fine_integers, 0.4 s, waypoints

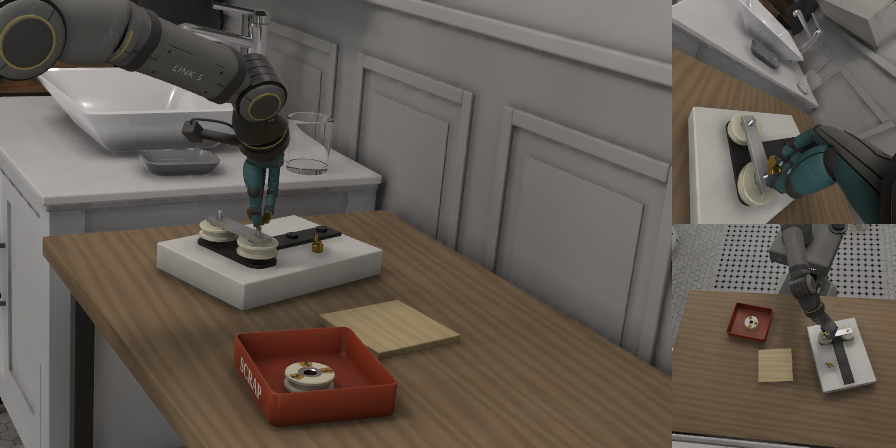R 515 284 955, 0 0 -100, 40 92 0, 7, tips 13 29 105, 21 49 106, 6 48 105. Base. Camera 318 -1103 1390, 20 93 -30, 98 -19 8
51461,28394,95465,-6414,-30738,-24,705,1326,2862,10473,2109,4882,10569,553,4771,10520,0,0,0

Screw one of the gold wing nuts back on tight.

51470,28364,94843,-6417,-30738,-23,0,1426,4162,10079,1889,4039,10276,523,4316,10306,-13,-11,0
